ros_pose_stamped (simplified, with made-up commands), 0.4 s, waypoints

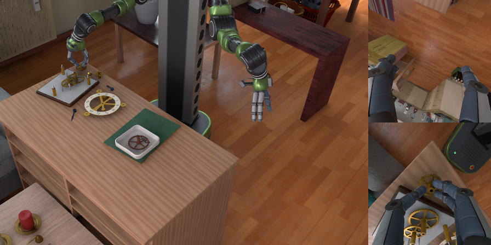R 385 -329 843, -4 4 -100, -63 78 6, 13, tips 0 -15 145, 12 15 147, -12 14 147. L 532 685 1057, 33 34 -88, -94 6 -33, 126, tips 0 75 145, 12 -74 147, -12 -74 147. Base. Camera 1761 930 2073, -67 -32 -67, -46 89 4
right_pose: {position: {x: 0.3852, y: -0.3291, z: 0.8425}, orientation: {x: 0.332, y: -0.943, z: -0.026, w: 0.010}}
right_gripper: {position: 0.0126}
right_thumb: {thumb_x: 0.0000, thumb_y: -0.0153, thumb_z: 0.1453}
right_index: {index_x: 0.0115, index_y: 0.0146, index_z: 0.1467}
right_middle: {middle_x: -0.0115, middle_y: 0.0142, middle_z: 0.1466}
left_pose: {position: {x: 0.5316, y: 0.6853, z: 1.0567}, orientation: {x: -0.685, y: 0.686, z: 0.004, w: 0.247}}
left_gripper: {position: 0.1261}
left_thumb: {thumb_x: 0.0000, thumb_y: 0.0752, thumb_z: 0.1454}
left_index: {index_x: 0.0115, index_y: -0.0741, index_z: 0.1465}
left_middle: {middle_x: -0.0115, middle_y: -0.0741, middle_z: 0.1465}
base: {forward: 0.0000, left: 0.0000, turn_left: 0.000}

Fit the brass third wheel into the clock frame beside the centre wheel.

right_pose: {position: {x: 0.3852, y: -0.3291, z: 0.8427}, orientation: {x: 0.333, y: -0.943, z: -0.026, w: 0.010}}
right_gripper: {position: 0.0028}
right_thumb: {thumb_x: 0.0000, thumb_y: -0.0115, thumb_z: 0.1448}
right_index: {index_x: 0.0115, index_y: 0.0099, index_z: 0.1462}
right_middle: {middle_x: -0.0115, middle_y: 0.0096, middle_z: 0.1461}
left_pose: {position: {x: 0.5315, y: 0.6847, z: 1.0572}, orientation: {x: -0.684, y: 0.686, z: 0.004, w: 0.248}}
base: {forward: 0.0000, left: 0.0005, turn_left: 0.000}
